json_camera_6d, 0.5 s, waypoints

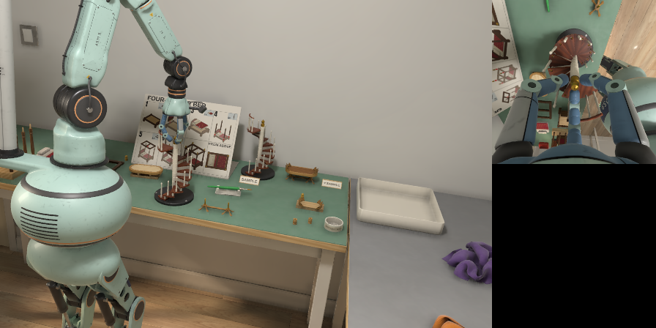R -245 -89 1614, -9 92 38, -55 28 -79, 21, tips 0 -18 146, 16 10 146, -15 10 146. Base. Camera 795, 8 -92 -39
{"arm": {"position": [-0.245, -0.089, 1.614], "rotation": [0.829, 0.281, -0.484, -0.552, 0.276, -0.787], "gripper": 0.021, "thumb": [0.000, -0.018, 0.146], "index": [0.016, 0.010, 0.146], "middle": [-0.015, 0.010, 0.146]}, "base": [0.000, 0.000, 0.000]}

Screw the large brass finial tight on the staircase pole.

{"arm": {"position": [-0.246, -0.090, 1.615], "rotation": [0.871, -0.114, 0.478, 0.482, 0.379, -0.790], "gripper": 0.021, "thumb": [0.000, -0.019, 0.146], "index": [0.016, 0.010, 0.147], "middle": [-0.017, 0.010, 0.147]}, "base": [0.000, 0.000, 0.000]}
